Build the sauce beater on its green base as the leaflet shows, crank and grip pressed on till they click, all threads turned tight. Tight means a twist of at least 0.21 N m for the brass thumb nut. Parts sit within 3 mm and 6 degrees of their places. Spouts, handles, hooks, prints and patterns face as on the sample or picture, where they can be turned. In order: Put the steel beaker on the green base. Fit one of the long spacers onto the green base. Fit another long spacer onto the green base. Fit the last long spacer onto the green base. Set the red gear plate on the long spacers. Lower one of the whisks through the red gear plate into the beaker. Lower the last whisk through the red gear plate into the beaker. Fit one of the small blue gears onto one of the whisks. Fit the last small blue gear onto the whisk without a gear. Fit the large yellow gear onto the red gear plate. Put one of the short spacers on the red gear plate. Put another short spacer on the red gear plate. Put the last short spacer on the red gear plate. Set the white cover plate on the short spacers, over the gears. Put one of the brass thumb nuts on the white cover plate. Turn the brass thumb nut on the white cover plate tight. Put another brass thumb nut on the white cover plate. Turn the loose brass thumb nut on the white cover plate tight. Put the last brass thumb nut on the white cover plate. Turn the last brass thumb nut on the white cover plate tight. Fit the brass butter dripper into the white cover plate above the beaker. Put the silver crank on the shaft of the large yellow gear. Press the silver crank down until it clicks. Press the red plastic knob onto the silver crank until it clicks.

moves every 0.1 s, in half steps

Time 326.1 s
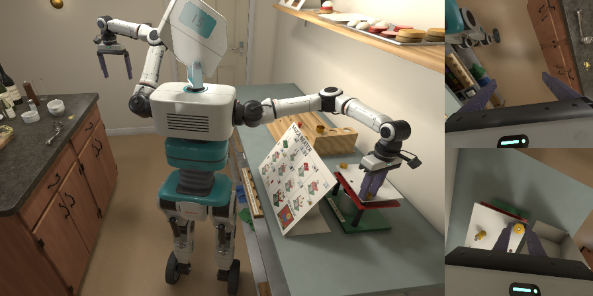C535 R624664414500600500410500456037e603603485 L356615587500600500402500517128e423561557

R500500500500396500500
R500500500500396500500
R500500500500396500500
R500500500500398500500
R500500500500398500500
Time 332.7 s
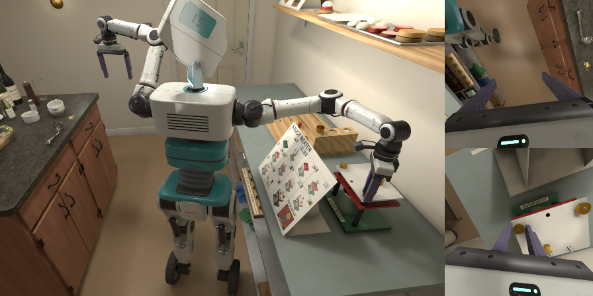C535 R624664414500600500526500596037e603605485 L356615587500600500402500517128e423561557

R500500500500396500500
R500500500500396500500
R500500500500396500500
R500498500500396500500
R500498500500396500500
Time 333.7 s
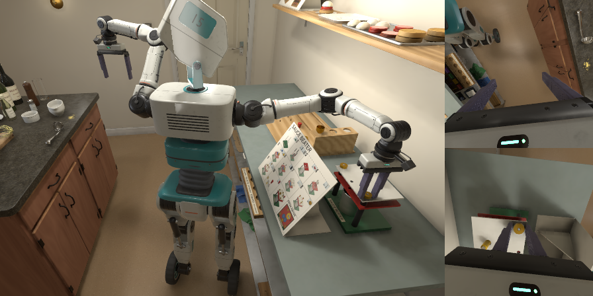C535 R624664414500600500401500484037e603604486 L356615587500600500402500517128e423561557

R500500500501396498500
R500500500501398498500
R500500500500398500500
R500498500500396500500
R500500500500396500500
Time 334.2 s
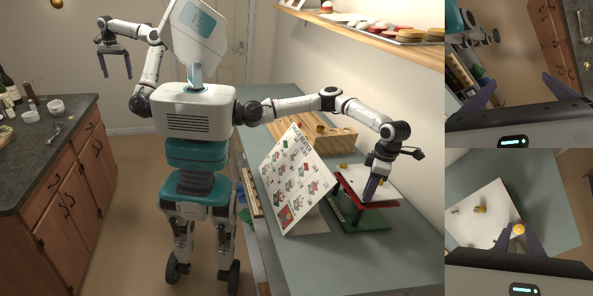C535 R624664414500600500459500409037e603602485 L356615587500600500402500517128e423561557

R500500500500396500500
R500500500500396500500
R500500500500396500500
R500500500500396500500e501500498
R500500500500396500500
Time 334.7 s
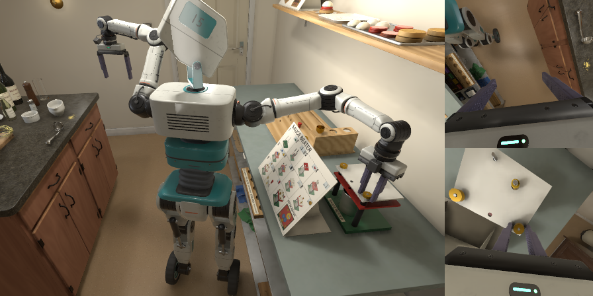C535 R624664414500600500555500416037e602601486 L356615587500600500402500517128e423561557

R500500500500396500500
R500500500500396500500
R500500500500404500500
R500500500500440500500
hold
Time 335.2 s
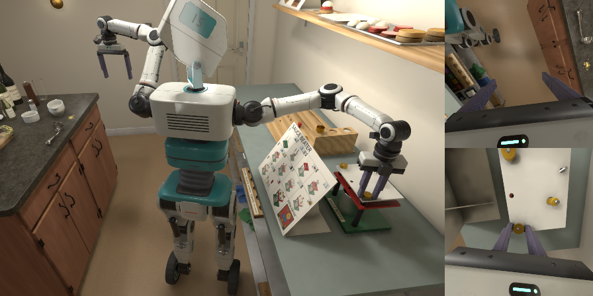C535 R624664414500600500599500486037e602599486 L356615587500600500402500517128e423561557

hold
hold
R500500500500500500463
hold
hold
hold
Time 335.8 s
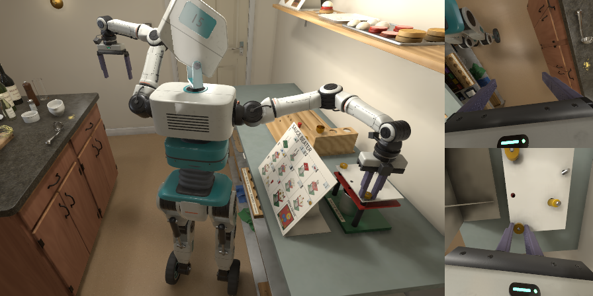C535 R624664414500600500599500488027e602599486 L356615587500600500402500517128e423561557

hold
hold
R500500500500526500500
R500500500500570500500
R500500500500598500500
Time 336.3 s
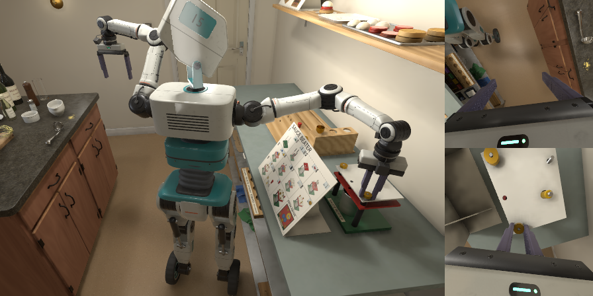C535 R624664414500600500589500454027e602600486 L356615587500600500402500517128e423561557

R500500500500606500500
R500500500500608500500
R500500500500608500500
R500500500500608500500
R500500500500608500500
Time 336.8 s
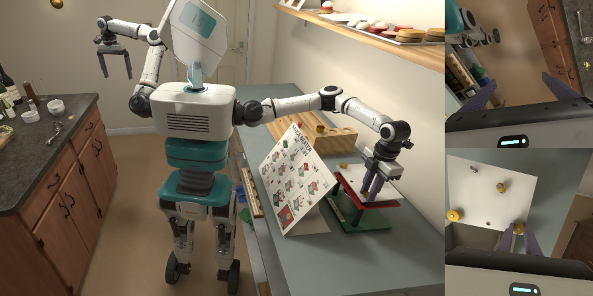C535 R624664414500600500506500400027e602601486 L356615587500600500402500517128e423561557

R500500500500608500500
R500500500500608500500
R500500500500608500500
R500500500500608500500
R500500500500610500500
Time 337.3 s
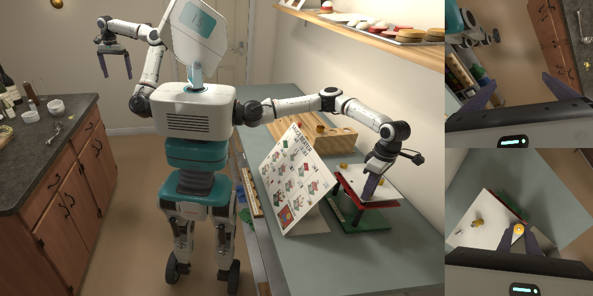C535 R624664414500600500417500444027e603603486 L356615587500600500402500517128e423561557

R500500500500610500500
R500500500500608500500
R500500500500608500500
R500500500500608500500
R500500500500608500500
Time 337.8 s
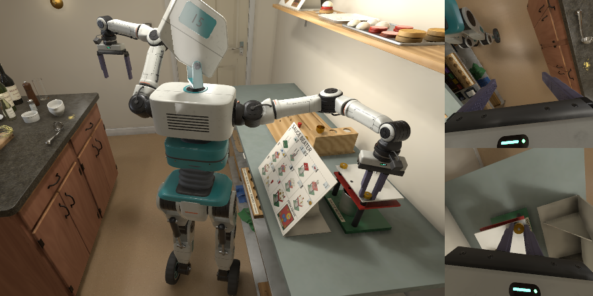C535 R624664414500600500410500543027e603604486 L356615587500600500402500517128e423561557

R500500500500598500500
R500500500500582500500
R500500500500570500500
R500500500500564500500
R500500500500564500500
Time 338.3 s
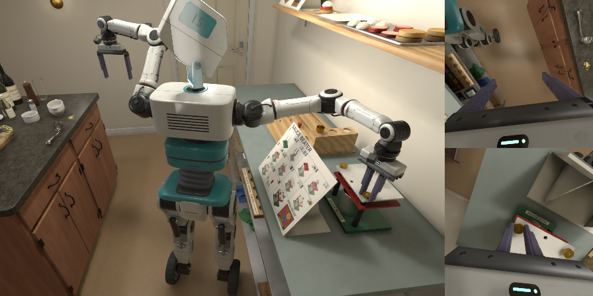C535 R624664414500600500461500592027e603605486 L356615587500600500402500517128e423561557

R500500500500566500500
R500500500500566500500
R500500500502564501500
R500500500502564501500
R500500500500564500500
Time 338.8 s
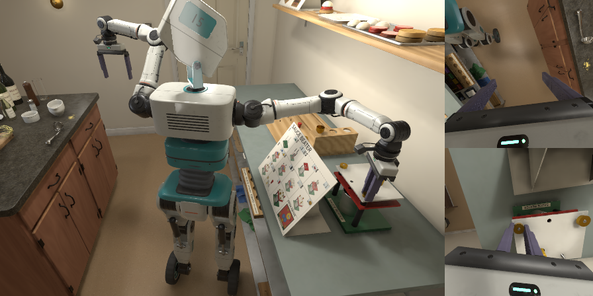C535 R624664414500600500523500597027e603605485 L356615587500600500402500517128e423561557

R500500500500564500500
R500500500502566501500
R500500500502566501500
R500500500500566500500
R500500500500550500500
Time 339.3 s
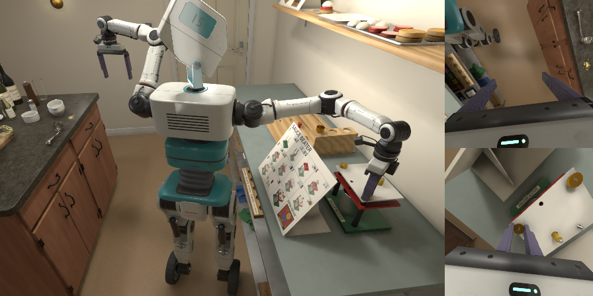C535 R624664414500600500571500570027e603606485 L356615587500600500402500517128e423561557

R500500500500524500500
hold
hold
R500500500500518500500
R500500500500530500500
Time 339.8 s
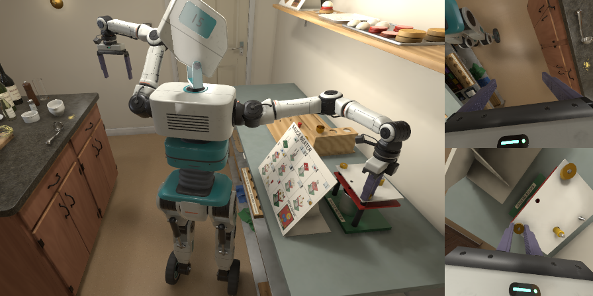C535 R624664414500600500582500557027e603606485 L356615587500600500402500517128e423561557

R500500500500522500500
hold
hold
R500500500500518500500
R500500500500530500500
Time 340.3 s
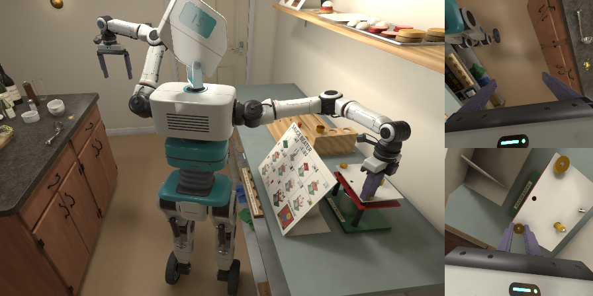C535 R624664414500600500588500547027e603606485 L356615587500600500402500517128e423561557

R500500500500522500500
hold
R499500502500506500500
hold
R499500502500506500513
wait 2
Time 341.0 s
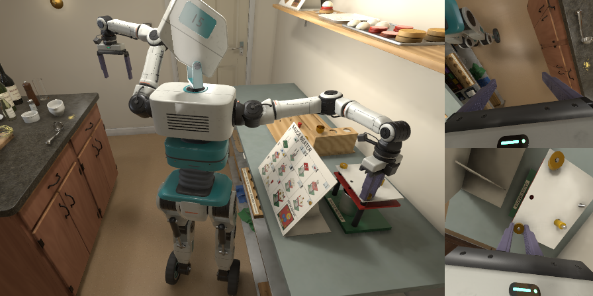C535 R624664414500600500591500542027e603606486 L356615587500600500402500517128e423561557

hold
hold
hold
hold
hold
R501500498500458500500
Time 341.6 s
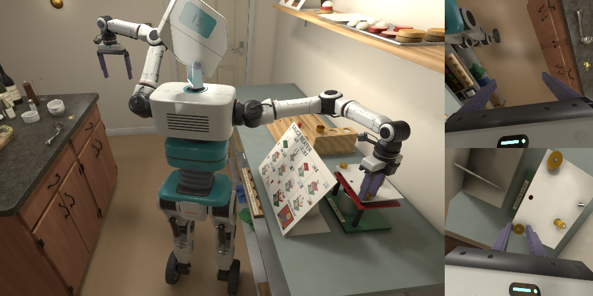C535 R624664414500600500592500540040e603606486 L356615587500600500402500517128e423561557

R501500498500416500500
R500500500500404500500
R500500500500404500500
R500500500500402500500
R500500500500402500500
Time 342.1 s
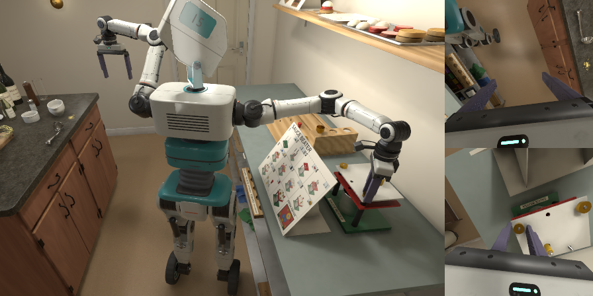C535 R624664414500600500528500596040e603605485 L356615587500600500402500517128e423561557

R500500500500402500500
R500500500500402500500
R500500500500404500500
R500500500500404500500
R500500500500402500500
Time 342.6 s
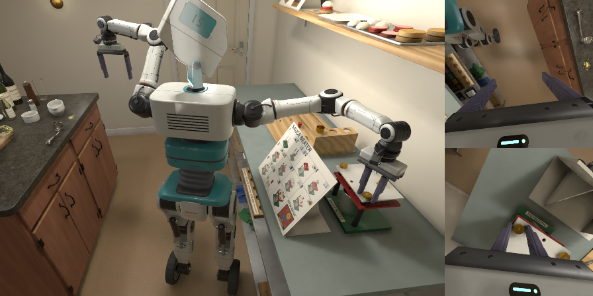C535 R624664414500600500440500580040e603605485 L356615587500600500402500517128e423561557

R500500500500410500500
R500500500500444500500
hold
hold
hold
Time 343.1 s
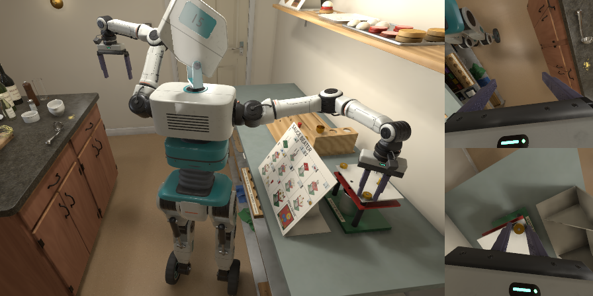C535 R624664414500600500412500547040e603604485 L356615587500600500402500517128e423561557

R499482502500500500504
R499464502
R499458502
R500462506
R501476532500496500500
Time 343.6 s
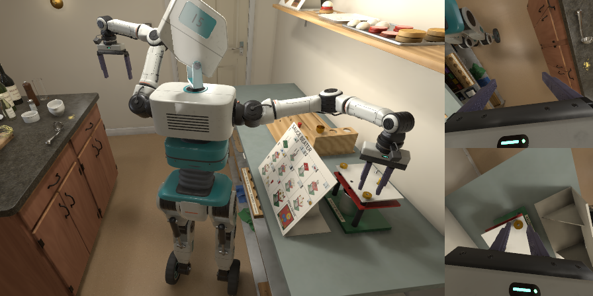C535 R624656414500600500412500547044e603604485 L356615587500600500402500517128e423561557

R500492559500492500500e493478561
R499498587500490500500
R497500603500488500500
R495502609502488501500
R495502609502488501500
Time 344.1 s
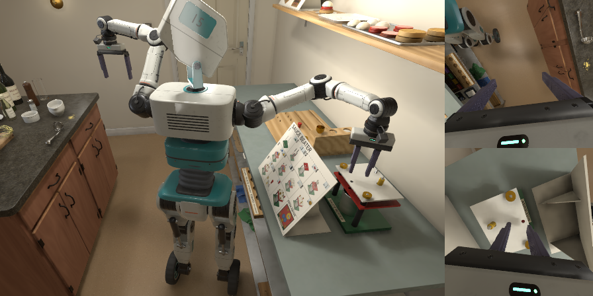C535 R623655438501600500407501538044e598596509 L356615587500600500402500517128e423561557

R497502607500488500500
R497502609499488502500
R497502609501488503500
R497504607502486501500
R497506607502486501500
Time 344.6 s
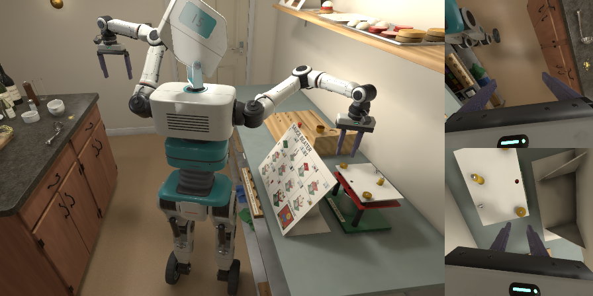C535 R623656466500600499404500527044e584596533 L356615587500600500402500517128e423561557

R497506609502488501500
R497504609502488501500
R497504607502488501500
R497506607502488501500
R497506607502486501500
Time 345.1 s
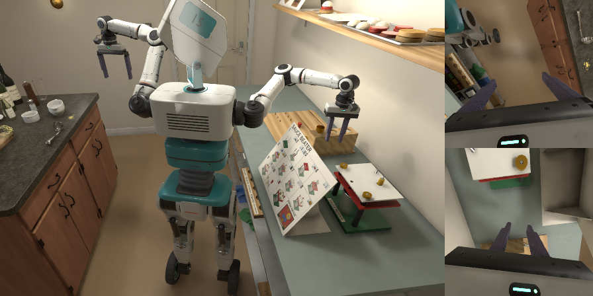C535 R622658499500600500401500514044e567599550 L356615587500600500402500517128e423561557

R497506607500486500500
R497506607500488500500
R497506609502488501500
R497506609502488501500
R497506607502488501500
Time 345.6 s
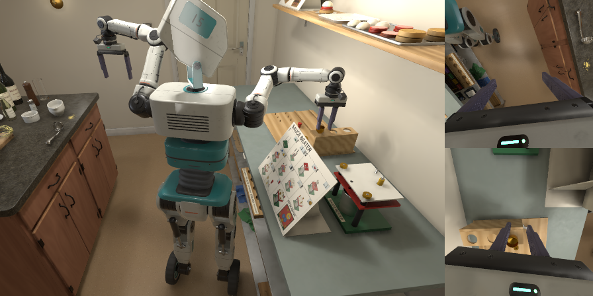C535 R621660529500600499400500502044e552603558 L356615587500600500402500517128e423561557

R497508607503486499500
R498516606503486499500
R498528601500488500500
R499552587500490500500
R500576572503492499500
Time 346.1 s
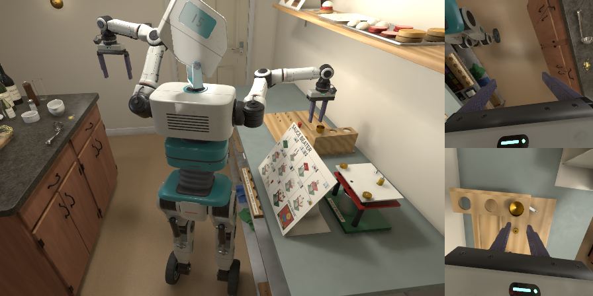C535 R620667557500600499400500490044e546609561 L356615587500600500402500517128e423561557

R498590559503494499500
R499594551502494501500
R499594549502494501500
R501588545501494498500
R500566534501496498500
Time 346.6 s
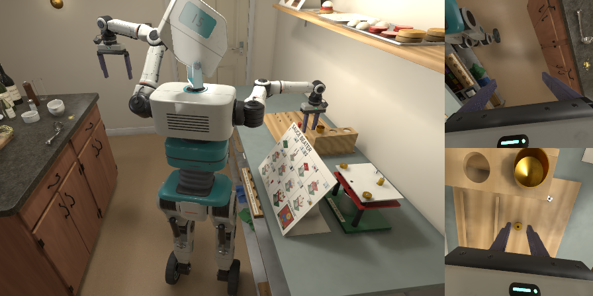C535 R620692572500600499401500484044e546622561 L356615587500600500402500517128e423561557

R499542521
R500520511
hold
hold
hold
hold
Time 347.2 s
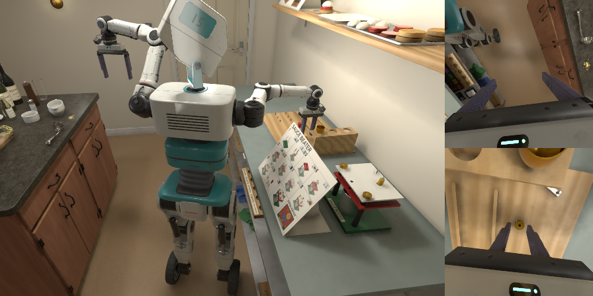C535 R620698575500600500401500484044e546625561 L356615587500600500402500517128e423561557

hold
R501498498
hold
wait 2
R498514499
R496526501
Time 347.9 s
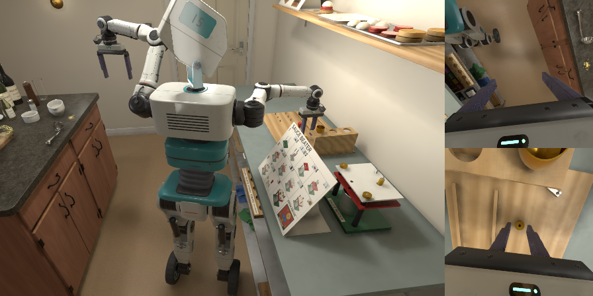C535 R620699575500600500401500484044e546625561 L356615587500600500402500517128e423561557

R496532501
R498530499500498500500
R500518500
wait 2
R500500500500500500460
R500500500500500500460
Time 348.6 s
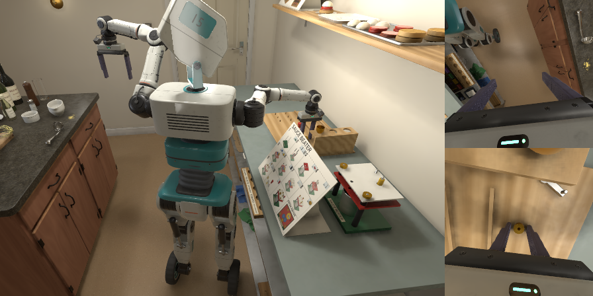C535 R619705575500600500401500483044e546628561 L356615587500600500402500517128e423561557

R500500500500500500460
hold
hold
R500500500500500500470
hold
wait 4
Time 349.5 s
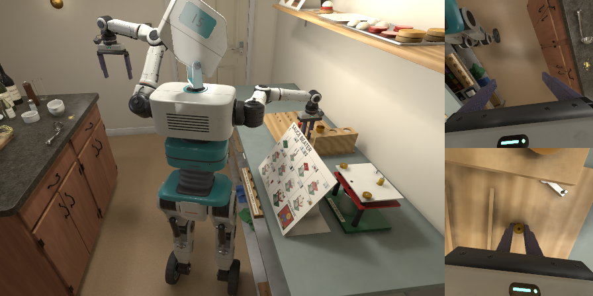C535 R619705575500600500401500483027e546628561 L356615587500600500402500517128e423561557

R500484500
R501466496
R504440484
R506420472
R507410462
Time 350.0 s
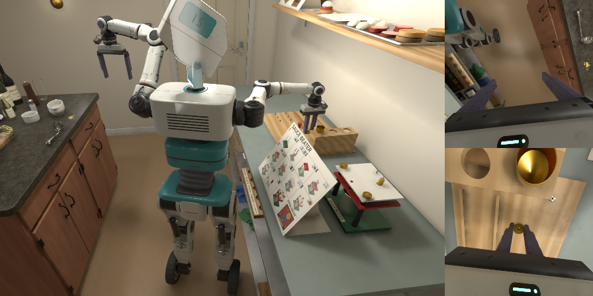C535 R620690570500600500401500483027e545622561 L356615587500600500402500517128e423561557

R510410455
R511412451
R513416447
R515422440
R519432430
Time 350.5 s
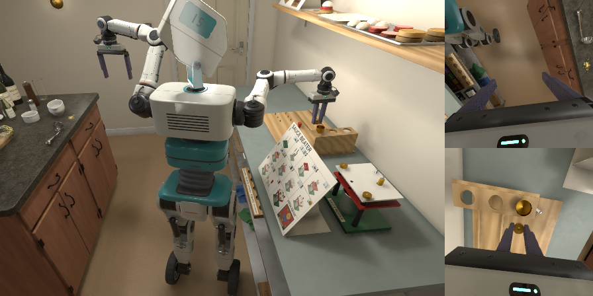C535 R624667555500600500401500483027e549609560 L356615587500600500402500517128e423561557

R521450418
R522466408
R524480403
R524492403
R524496403
